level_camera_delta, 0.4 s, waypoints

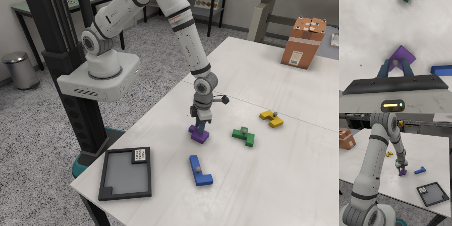R 131 646 649, -1 100 0, 17 0 -99, 34. Base. Camera 686, 0 66 75, 100 -1 0

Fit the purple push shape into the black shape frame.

R500500500500500500476 B500500500
